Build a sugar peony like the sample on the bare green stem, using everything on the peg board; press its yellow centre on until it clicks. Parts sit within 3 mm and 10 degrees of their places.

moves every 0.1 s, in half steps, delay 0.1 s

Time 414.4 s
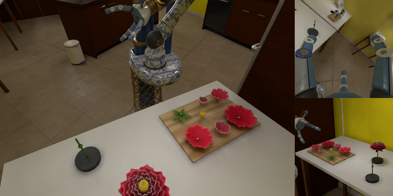C544 R470561419423537448441489580142t500418647i571541647m429541647e564546519

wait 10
Rt500506500i495497500m505497500
Rt500512500i490494500m510494500
R500498500t500511500i490494500m510494500
Rt500509499i491495499m509495499
Rt500506500i491495500m509495500
Rt500505500i490495500m510495500
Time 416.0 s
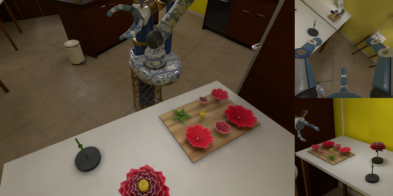C544 R470561419423537448441489580118t500432647i558533647m442533647e564546519

Rt500506500i490494500m510494500
Rt500507500i490494500m510494500
Rt500508500i490494500m510494500
Rt500508500i490494499m510494499
Rt500508500i490494495m510494495
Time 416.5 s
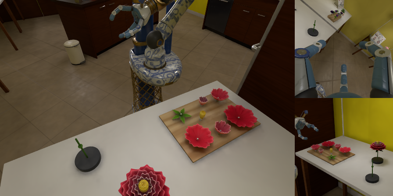C544 R470561419423537448441489580089t500443647i543525647m457525647e564546519

Rt500508500i490494491m510494491
Rt500508500i489494487m511494487
Rt500511496i490494491m510494491
Rt500512492i491495495m509495495
Rt500512488i491495498m509495498
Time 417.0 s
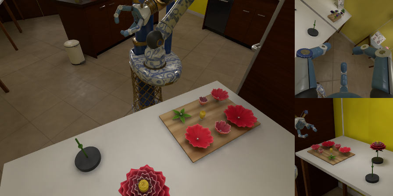C544 R470561419423537448441489580053t500457645i526515634m474515634e564546519

Rt500512490i490494499m510494499
Rt500510494i495497500m505497500
Rt500507497i496497500m504497500
Rt500505499i498499500m502499500
Rt500504500
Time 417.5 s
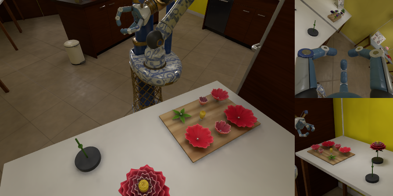C544 R470561419423537448441489580027t500474633i517509633m483509633e564546519

Rt500504500
Rt500506500
Rt500506500
Rt500502499i497498498m503498498
Rt500502498i494497497m506497497
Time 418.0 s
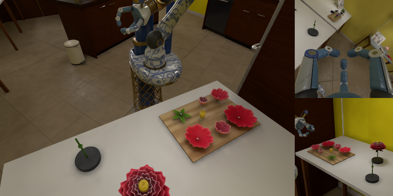C544 R470561419423537448441489580021t500481633i516509633m484509633e564546519

Rt500501500i500500501m500500501
Ri502501501m498501501
hold
hold
B500499500
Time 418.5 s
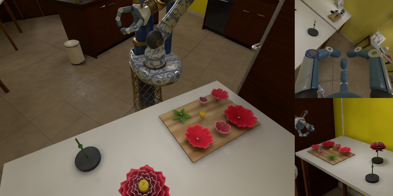C544 R470561419423537448441489580019t500482632i515508632m485508632e564546519

B501493500
B503483500
B505472500
B507462500
B509453500
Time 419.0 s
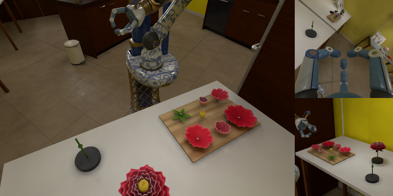C544 R463561415423536448441489580019t500482632i515509632m485509632e558547516

B511444501
B512438501
B512435500
B511436500
B511437500
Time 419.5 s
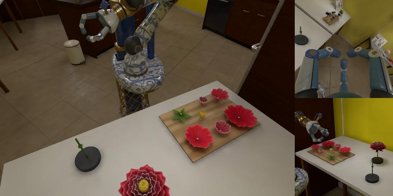C544 R435561399423537448441489580019t500482632i515509632m485509632e532546501

R500500500 B511440500
B510446500
B509455501
B507463501
B505473500
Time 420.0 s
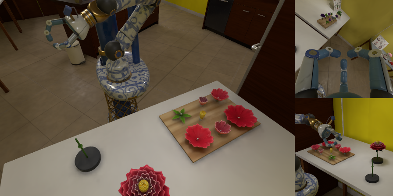C544 R410561385423537448441489580019t500482632i515509632m485509632e506546487

B502485500
hold
hold
hold
hold
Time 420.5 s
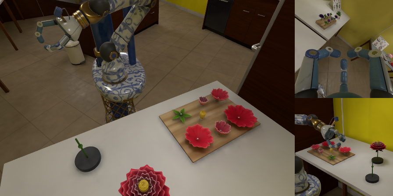C544 R406561383423536448441489580019t500483632i515509632m485509632e499546483

hold
hold
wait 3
R499500498502498501500
R499500496506496500500
R498498494509494502500e495492495
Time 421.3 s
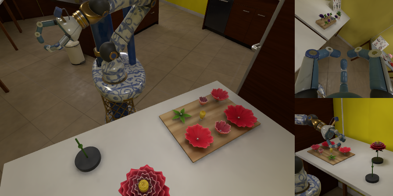C544 R406561382423537448441488580019t500483632i515509632m485509632e499546483

R496498493511494501500
R497498490515492502500e491488490
R497498488517488504500e487486491
R496498486519486503500e485484489
R496498485521484503500e480480489
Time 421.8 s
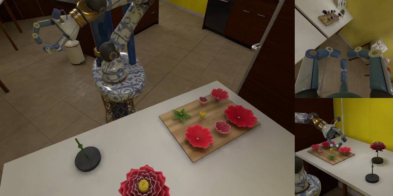C544 R405561380426541447436478573019t500483632i515509632m485509632e497543482

R495498483524480504500e479478489
R495496481526476506500e476476488
R494496479529474507500e473476484
R494496477529472507500e471476483
R493494473527468509500e469474483
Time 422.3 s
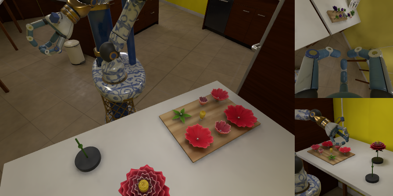C544 R404560375434551444425460553019t500483632i515509632m485509632e491537478

R492494471527464509500e466472482
R492492471528460511500e464472480
R491492467528456513500e459472478
R493490465526452514500e455472477
R495492458522446513500e444470477
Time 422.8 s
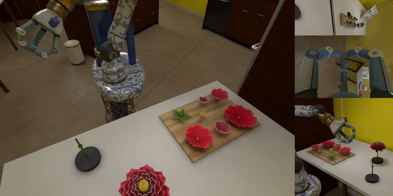C544 R403559368449560439418444513019t500483632i515509632m485509632e482530472

R509502446517440502500e420466479
R530524439512446482500e398466483
R548546438508458469500e398472481
R563560442511466462500e406478471
R576568443515472463500e416484456
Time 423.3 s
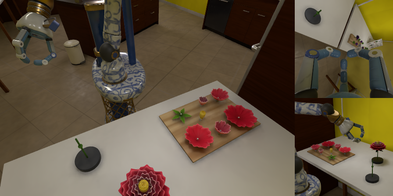C544 R409563353484571431420450467019t500483632i515509632m485509632e461522467

R585576445518472466500e429488440
R596582448523472469500e444494426
R604586454526472473500e461500415
R608588464527474478500
R615590474528474482500
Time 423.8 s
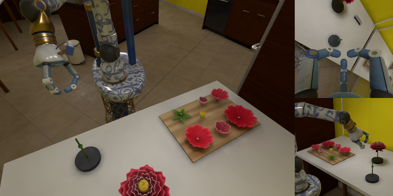C544 R433583339522581446421482441019t500483632i515509632m485509632e444520450

R618590484530474488500e518514411
R620588494530476494500e542518415
R627588502527474499500e562522422
R621584512526476504500e572526434
R613576520522476507500e580530448
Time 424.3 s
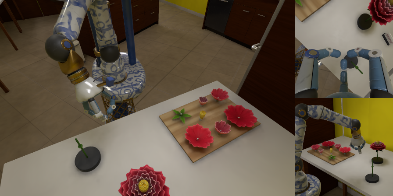C544 R464607336538589476437507423019t500483632i515509632m485509632e450524427

R611570529520476511500e587532463
R604562533516476512500e592532480
R601556538512476515500e597534493
R595548539508478516500e595536506
R587540541506478517500e592536520
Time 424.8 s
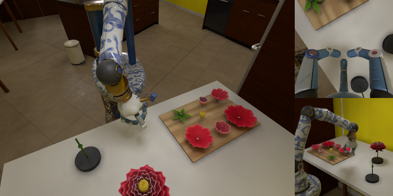C544 R493626344531595500454515413019t500483632i515509632m485509632e474532419

R582534545504478515500e586536529
R580530545500478515500e582536539
R574524545498478515500e574536547
R567518544496480516500e567534551
R563512544495480514500e557532553
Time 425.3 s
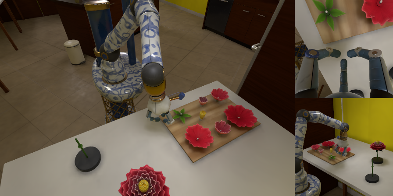C544 R515635356516598507470512405019t500483632i515509632m485509632e496542427

R559510543495482512500e549530553
R552508540494484510500e542530551
R545504538494484508500e535526549
R540502533495486505500e528522542
R534500528495488505500e522520538
